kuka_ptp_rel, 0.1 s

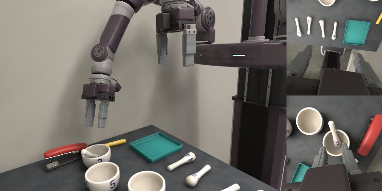R joints -4 58 18 72 47 20 -79, 599 -98 945, 29 27 -92, 65 -76 -1, 34. L joints -20 24 5 112 0 40 20, 410 61 1130, 0 0 -100, 0 -100 0, 94. Torso joints 848. Camera 733 463 1169, -47 -85 -25, -87 49 -5

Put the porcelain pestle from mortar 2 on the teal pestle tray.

R: PTP_REL {A1 -0.23, A2 2.31, A3 -0.45, A4 -2.64, A5 0.12, A6 0.74, A7 -1.22}
